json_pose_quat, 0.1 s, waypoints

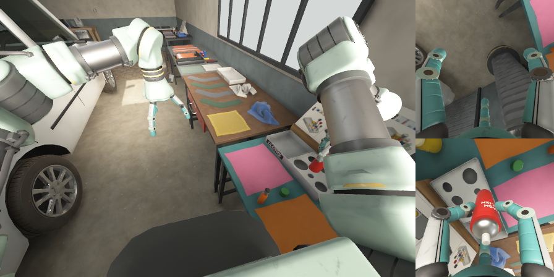R 346 -566 203, -1 1 -100, 74 67 0, 38, tips 0 -27 146, 25 14 146, -22 13 146. L 550 45 347, 0 0 -100, 0 -100 0, 142, tips 0 82 147, 71 -41 147, -71 -41 147. Base. Head -12 45. Camera 107 -20 660, 69 -15 -71, -21 -98 0
{"right": {"position": [0.346, -0.566, 0.203], "rotation": [0.004, -0.406, -0.914, -0.002], "gripper": 0.038, "thumb": [0.000, -0.027, 0.146], "index": [0.025, 0.014, 0.146], "middle": [-0.022, 0.013, 0.146]}, "left": {"position": [0.550, 0.045, 0.347], "rotation": [0.000, -1.000, -0.001, 0.001], "gripper": 0.142, "thumb": [0.000, 0.082, 0.147], "index": [0.071, -0.041, 0.147], "middle": [-0.071, -0.041, 0.147]}, "base": [0.000, 0.000, 0.000], "head": [-0.215, 0.780]}

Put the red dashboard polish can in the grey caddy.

{"right": {"position": [0.349, -0.603, 0.195], "rotation": [0.000, -0.423, -0.906, 0.000], "gripper": 0.023, "thumb": [0.000, -0.006, 0.136], "index": [-0.006, -0.005, 0.128], "middle": [0.002, 0.000, 0.133]}, "left": {"position": [0.550, 0.046, 0.347], "rotation": [0.000, -1.000, -0.001, 0.000]}, "base": [0.000, 0.000, 0.001]}
